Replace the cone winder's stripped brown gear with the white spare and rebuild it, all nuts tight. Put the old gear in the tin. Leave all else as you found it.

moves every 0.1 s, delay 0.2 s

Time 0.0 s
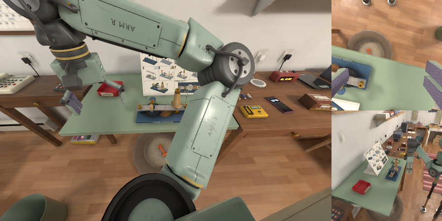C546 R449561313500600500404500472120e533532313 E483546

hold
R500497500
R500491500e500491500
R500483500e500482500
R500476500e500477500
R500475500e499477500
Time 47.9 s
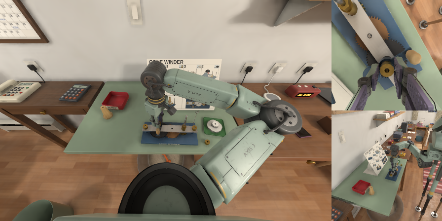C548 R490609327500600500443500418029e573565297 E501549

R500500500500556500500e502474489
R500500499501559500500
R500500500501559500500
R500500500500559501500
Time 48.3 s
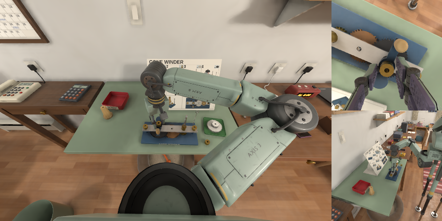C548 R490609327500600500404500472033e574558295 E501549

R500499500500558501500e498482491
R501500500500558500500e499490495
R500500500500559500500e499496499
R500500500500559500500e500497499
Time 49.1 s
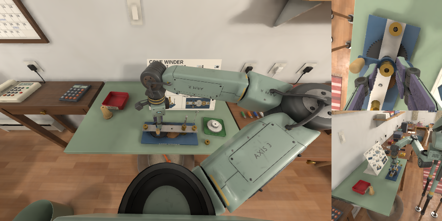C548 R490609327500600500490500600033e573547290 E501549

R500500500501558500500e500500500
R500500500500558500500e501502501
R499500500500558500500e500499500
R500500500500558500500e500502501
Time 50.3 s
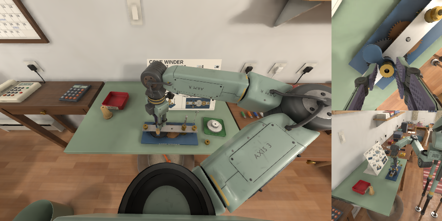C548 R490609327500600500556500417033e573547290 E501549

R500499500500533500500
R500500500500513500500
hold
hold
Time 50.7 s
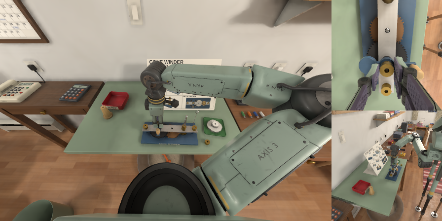C548 R490609327500600500496500400023e571540287 E501549

R500500500500475500500
R500500500500451500493e506526511
R500500500500443500504
R500500500500441500500
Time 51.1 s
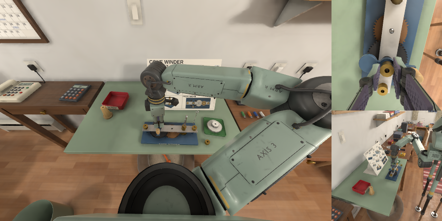C548 R490609327500600500520500402022e572541288 E501549

R500500500500442500500
R500500500500441500500e502528511
R500500500500442500500
R500500500500442500500e501522508
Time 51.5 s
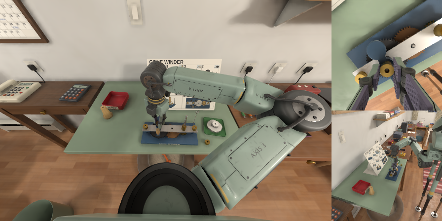C548 R490609327500600500588500452022e574553292 E501549

R501500500500443500500e500506502
R501500500500442500500e500502500
R501500500500440500500e499498499
R500500500500441500500e499499500
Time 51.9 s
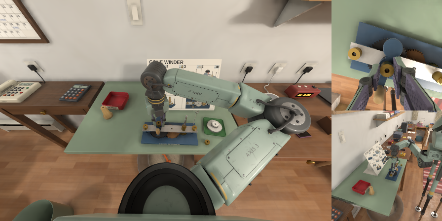C548 R490609327500600500593500536022e574562296 E501549

R500500500500443500500e500498499
R501500501500441500500e499500500
R501500501500441500500e500499499
R500500501500442500500e500500500
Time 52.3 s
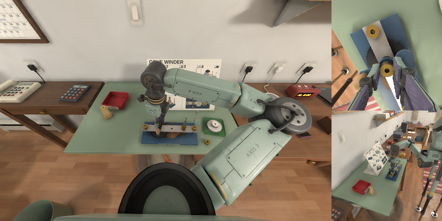C548 R490609327500600500532500595022e574561295 E501549

R500500501500443500500e499498500
R500500501500440500500e499501501
R500500501500442499500e500499501
R500500501500442499500e499500502
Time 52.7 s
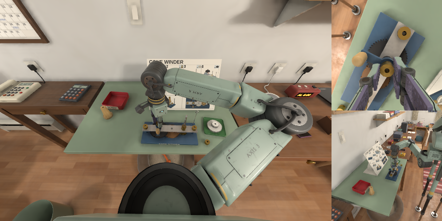C548 R490609327500600500448500585022e574561295 E501549

R500500501500442500500e499498500
R500500501500442500500e500500500
R500500501500441500500e499498500
R500500500500443500500
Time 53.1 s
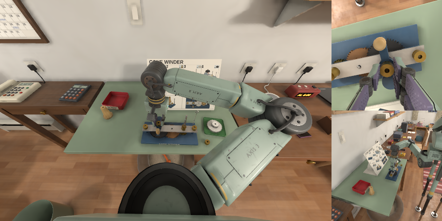C548 R490609327500600500401500514022e574561295 E501549

R500500500500442500500e498517507
R500500500500445500511
R500500500500466500500
R500500500500491500500
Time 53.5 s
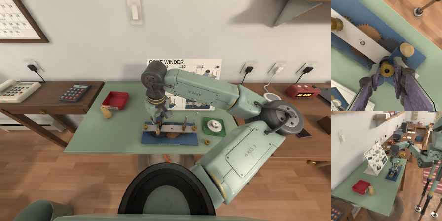C549 R490608327500600500424500434022e574565297 E501549

R499500500500523500500
R500500500500547500500
R500500500500558500500
R500500500500560500500e500472490
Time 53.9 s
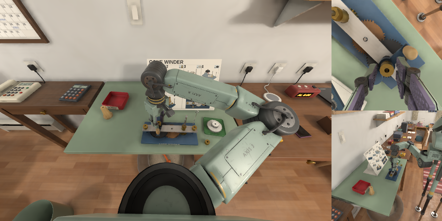C548 R490609327500600500422500437033e574567297 E501549

R500500500500558500500
R500500500500558500500
R500500500500558501500
R500500500500558501500
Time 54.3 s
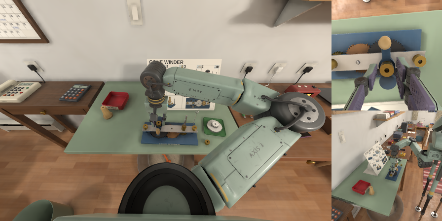C548 R490609327501600500402501521033e574556294 E501549

R500499500500558500500e499489495
R500499500500559500500e500501500
R500500500500559500500e501500499
R500500500500559500500e500498499
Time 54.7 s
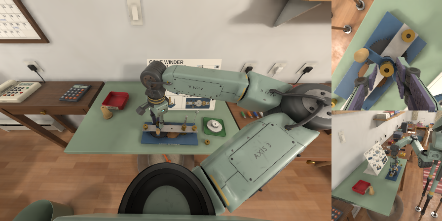C548 R490608327500600500453500588033e573547290 E501549

R500500500501558500500e500496498
R500501500501558500500e500501500
R500500500500559500500e500499499
R500500500500559500500e500501501
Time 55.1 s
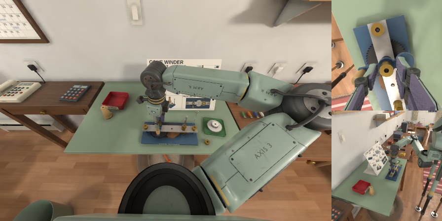C548 R490609327500600500539500592033e573547290 E501549

R500500500500560500500e500501501
R500500500500560500500e500500500
R500500500500559500500e501502500
R500500500500558500500e500498499
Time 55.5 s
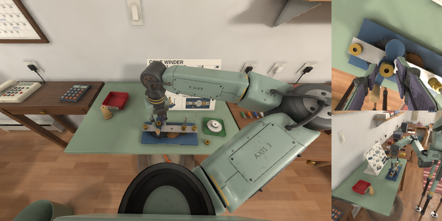C548 R490609327500600500596500529033e573547290 E501549

R500500500500559500500e501501500
R500500500500558500500e500500500
R500500500500559500500e500500500
R500500500500560500500e497491497
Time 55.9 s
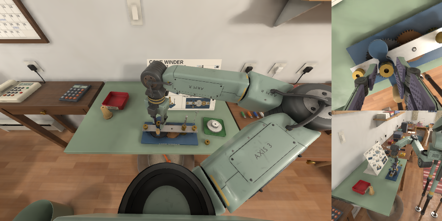C548 R490609327500600500584500445033e573547290 E501549

R500500500500559500500e499495498
R500500500500555500483e498493497
R500500500500534500500
hold
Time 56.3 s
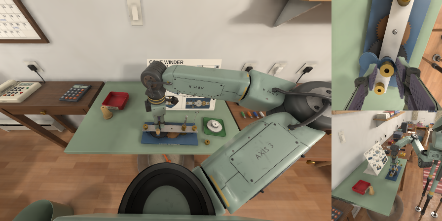C548 R490609327500600500511500401033e572545289 E501549

hold
hold
hold
R500500500500499500493
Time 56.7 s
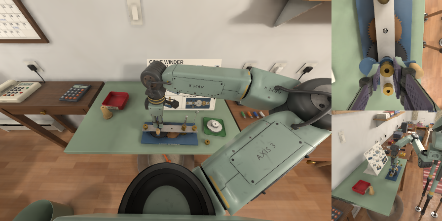C548 R490609327500600500491500400023e572543288 E501549

R500500500500500500504
R500500500500500500500
hold
R500500500500496500500
R500500500500475500500
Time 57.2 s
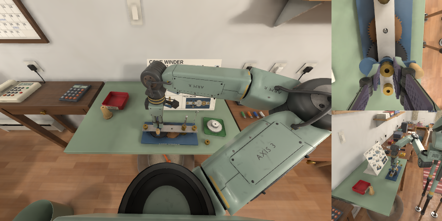C548 R490609327500600500491500400022e572543288 E501549

R500500500500453500500e504525511
R500500500500443500500
R500500500500441500500
R500500500500441500500e502528511
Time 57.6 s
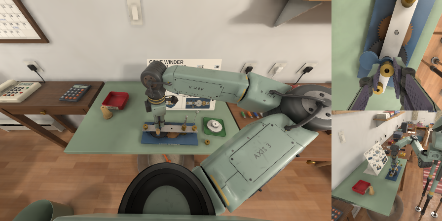C549 R490609327500600500537500407022e573548290 E501549

R500500500500441500500
R500500500500440500500e500518507
R500500500500440500500e500506502
R500500500500442500500e500500500
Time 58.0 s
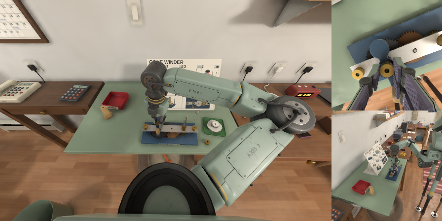C549 R490609327500600500595500470022e574560295 E501549

R500500500500441500500e500500500
R501500500500441500500e499500500
R501500500500441500500e500500499
R501500500500442500500e499500500
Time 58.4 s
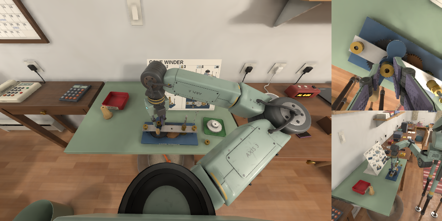C548 R490609327500600500584500554022e574561296 E501549

R500500500500441500500e500500500
R500500500500441500500e500500500
R500500501500441500500e500500500
R501500501500441500500e500499499
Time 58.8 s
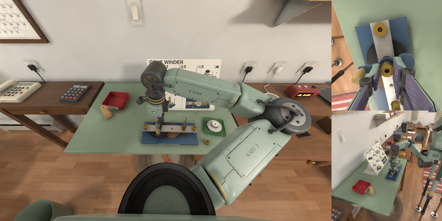C548 R490609327500600500512500599022e574562296 E501549

R500500501500441500500e500499500
R500500501500441500500e500496499
R500500501500441500500e499500501
R500500501500441500500e499498500
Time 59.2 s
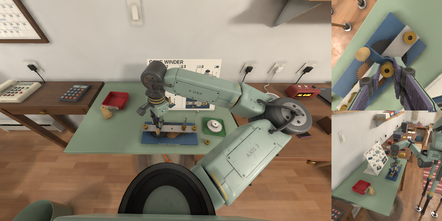C548 R490608327500600500431500572022e574561295 E501549

R500500501500441500500e499500501
R500500501500442500500e500498500
R500500501500442500500e500502501
R500500500500440500500
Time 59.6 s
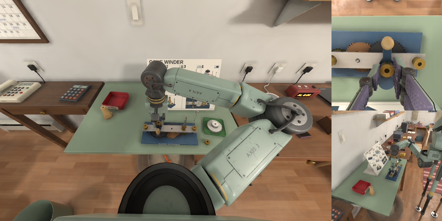C548 R490608327500600500400500493022e574561295 E501549

R500500500500444500511
R500500500500467500500
R499500500500493500500
R499500500500523500500
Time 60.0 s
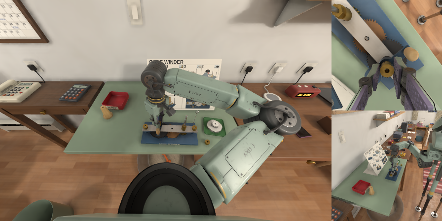C549 R490608327500600500437500422026e574566297 E501549

R500500500500546500500
R501500500501556500500e502475489
R500500500500559500500
R500500500500559500500
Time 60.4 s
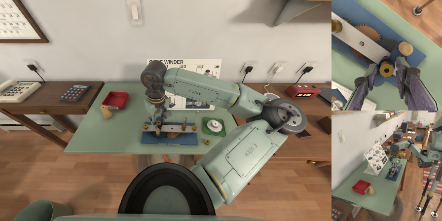C548 R490608327500600500411500454033e574563296 E501549

R500499500500558500500e499472488
R500499499500559500500
R500500500500559500500e499483492
R500500500500558501500e499494496
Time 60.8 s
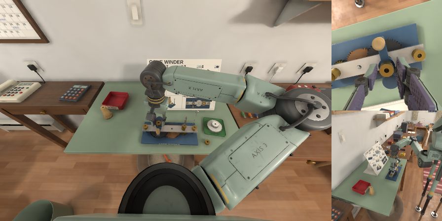C548 R490608327501600500408501539033e573551292 E501549

R500500500500559500500e502501499
R500500500501559500500e500499499
R500500501501559500500e501502500
R501500500500558500500e501502500
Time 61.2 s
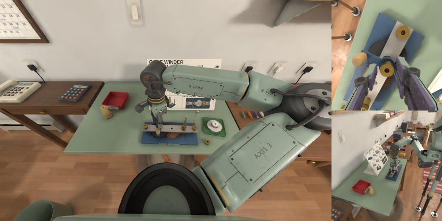C548 R490608327500600500470500596033e573547290 E501549

R500500500500557500500e500500500
R500500500500559500500e500502501
R500500500500559500500e500498499
R500500500500558500500e500501501
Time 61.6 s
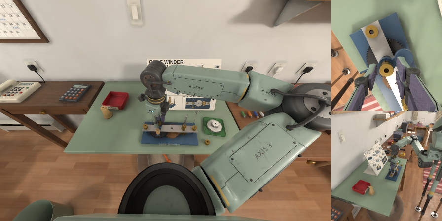C548 R490608327500600500554500584033e573546290 E501549

R500500500500558500500e500500500
R500500500500559500500e500500500
R500500500500558500500e500502501
R500500500500559500500e499499500
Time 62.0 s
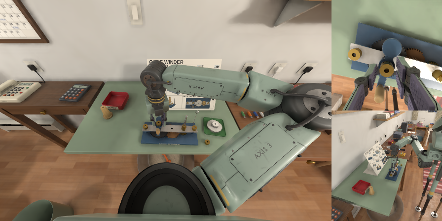C548 R490608327500600500599500513033e573547290 E501549

R500500500500559500500e500502501
R500500500500559500500e499499500
R500500500500557500500e500500500
R500500500500559500500e498492497
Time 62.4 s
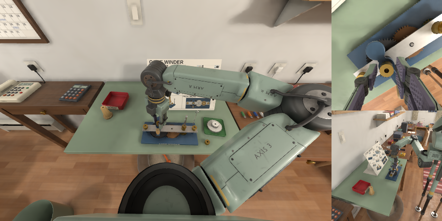C548 R490608327500600500573500432033e573547290 E501549

R500500500500554500483
R500500500500533499500
hold
hold
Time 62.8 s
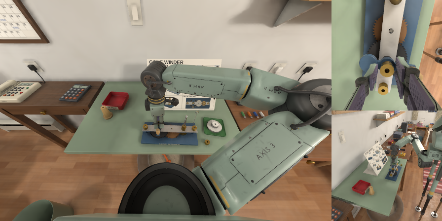C548 R490608327500600500502500400029e572543288 E501549

hold
R500500500500475500500
R500500500500451500493e507527510
R500500500500442501504
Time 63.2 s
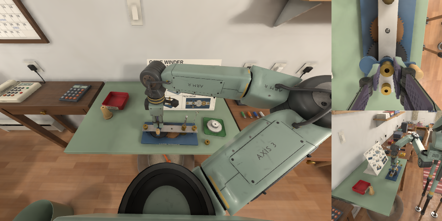C548 R490608327501600500502500400022e571541288 E501549

R500500500500443501500
R500500500500441500500
R500500500500442500500e501528511
R500500500500441500500
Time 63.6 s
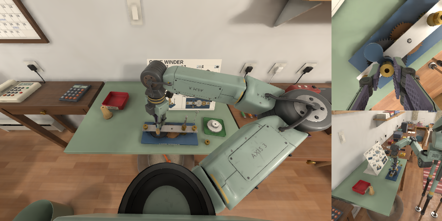C548 R490608327500600500577500436022e574552292 E501549

R500500500500441500500e500508503
R500500500500443500500e501501500
R501500500500442500500e500498499
R501500500500442500500e500502500
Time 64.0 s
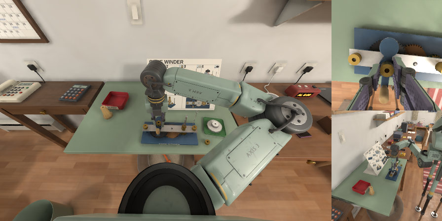C548 R490608327500600500598500518022e574561296 E501549

R501500500500442500500e499498499
R500500500500442500500e500501500
R500500500500441500500e500497499
R500500501500443500500e499501501
